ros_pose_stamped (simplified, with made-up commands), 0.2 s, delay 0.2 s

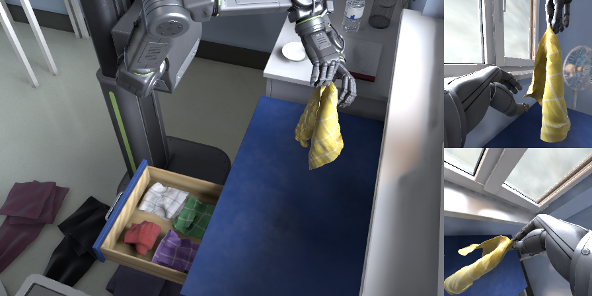R 567 -197 533, 9 -12 -99, 71 -68 15, 0, tips 11 39 104, 18 43 106, 2 38 106, -10 38 102, -24 39 92. L 593 -86 374, -9 -84 -53, -75 40 -52, 29, tips 13 -18 104, 18 -60 105, 3 -61 105, -10 -60 102, -23 -63 92. Base. Camera 606 -992 1217, -23 60 -77, 95 32 -3
right_pose: {position: {x: 0.5667, y: -0.1972, z: 0.5330}, orientation: {x: 0.917, y: 0.391, z: 0.018, w: 0.074}}
right_gripper: {position: 0.0000}
right_thumb: {thumb_x: 0.0113, thumb_y: 0.0390, thumb_z: 0.1039}
right_index: {index_x: 0.0185, index_y: 0.0427, index_z: 0.1057}
right_middle: {middle_x: 0.0021, middle_y: 0.0384, middle_z: 0.1057}
right_ring: {ring_x: -0.0105, ring_y: 0.0382, ring_z: 0.1020}
right_little: {little_x: -0.0235, little_y: 0.0395, little_z: 0.0917}
left_pose: {position: {x: 0.5926, y: -0.0863, z: 0.3738}, orientation: {x: 0.344, y: -0.804, z: 0.424, w: 0.236}}
left_gripper: {position: 0.0294}
left_thumb: {thumb_x: 0.0130, thumb_y: -0.0184, thumb_z: 0.1042}
left_index: {index_x: 0.0177, index_y: -0.0601, index_z: 0.1048}
left_middle: {middle_x: 0.0033, middle_y: -0.0606, middle_z: 0.1050}
left_ring: {ring_x: -0.0104, ring_y: -0.0604, ring_z: 0.1024}
left_little: {little_x: -0.0232, little_y: -0.0625, little_z: 0.0915}
base: {forward: 0.0000, left: 0.0000, turn_left: 0.000}

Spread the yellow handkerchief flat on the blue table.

right_pose: {position: {x: 0.5668, y: -0.1978, z: 0.5329}, orientation: {x: 0.917, y: 0.391, z: 0.018, w: 0.074}}
right_gripper: {position: 0.0001}
right_thumb: {thumb_x: 0.0152, thumb_y: 0.0583, thumb_z: 0.0948}
right_index: {index_x: 0.0160, index_y: 0.0288, index_z: 0.0997}
right_middle: {middle_x: 0.0039, middle_y: 0.0327, middle_z: 0.1017}
right_little: {little_x: -0.0235, little_y: 0.0400, little_z: 0.0917}
left_pose: {position: {x: 0.6201, y: -0.1187, z: 0.3735}, orientation: {x: 0.293, y: -0.809, z: 0.476, w: 0.182}}
left_gripper: {position: 0.0290}
left_thumb: {thumb_x: 0.0131, thumb_y: -0.0188, thumb_z: 0.1041}
left_index: {index_x: 0.0177, index_y: -0.0606, index_z: 0.1048}
left_middle: {middle_x: 0.0034, middle_y: -0.0606, middle_z: 0.1053}
left_ring: {ring_x: -0.0107, ring_y: -0.0601, ring_z: 0.1022}
left_little: {little_x: -0.0232, little_y: -0.0626, little_z: 0.0915}
base: {forward: -0.0002, left: -0.0001, turn_left: 0.000}
